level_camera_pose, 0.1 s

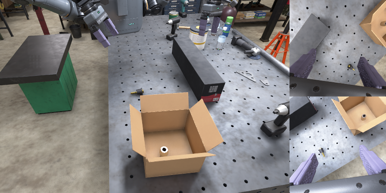R -147 329 744, 50 86 -7, -22 5 -97, 94. L 315 353 876, -1 99 -16, -77 -11 -62, 94. Base. Camera 811, 0 67 74, 100 0 0
R463582436550586493478505403094 L579588469499599484423489438094 B500500500

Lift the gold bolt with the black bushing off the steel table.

L578589469498599484422489439094
